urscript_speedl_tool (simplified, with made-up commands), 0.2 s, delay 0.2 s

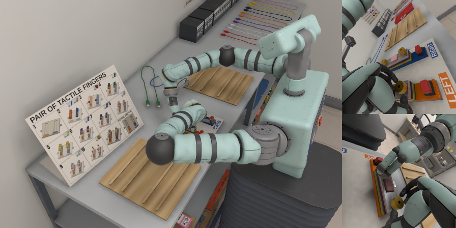R 31 942 983, 0 100 0, 14 0 -99, 21, tips 13 16 90, 14 62 92, 5 36 62. L 101 942 943, 0 100 0, 3 0 -100, 21, tips 13 -16 90, 14 -63 91, 5 -36 63. Base. Camera 1847, 1 68 74, 100 -1 0

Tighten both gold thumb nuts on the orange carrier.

right: speedl(in_tool([0.000, 0.000, 0.000, 0.00, 0.00, 0.00]), a=5)
right: rq_move(242)
right: set_thumb([0.000, 0.000, 0.000])
right: set_index([0.003, 0.006, 0.001])
right: set_middle([0.000, 0.000, 0.000])
left: speedl(in_tool([0.000, 0.000, 0.000, 0.00, 0.00, 0.00]), a=5)
left: rq_move(230)
left: set_thumb([-0.002, 0.026, -0.004])
left: set_index([-0.002, -0.018, -0.004])
left: set_middle([0.000, 0.000, -0.006])
set_base([0.000, 0.000, 0.00])
